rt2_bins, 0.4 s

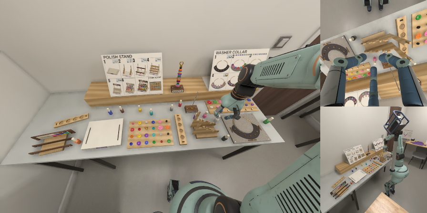R 405 -55 1062, 0 0 -100, 57 82 0, 33, tips 0 -28 147, 20 12 147, -20 12 147. Base. Head 9 53. Camera 43 222 1551, 59 10 -80, 16 -99 0

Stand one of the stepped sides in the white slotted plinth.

0 128 120 113 129 126 89 255 128 147 122 112 119 119 144 119 119 128 128 128 128 128
